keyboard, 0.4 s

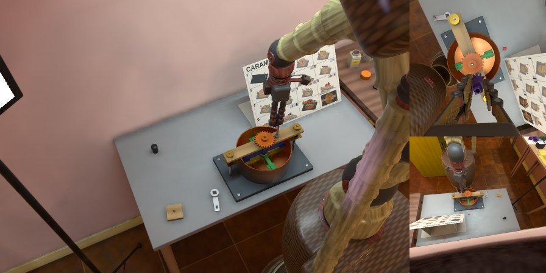R 172 997 838, 0 100 0, -7 0 100, 23. Camera 2067, -5 79 61, 100 7 0

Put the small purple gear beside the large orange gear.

> d9 f3 w2 x6
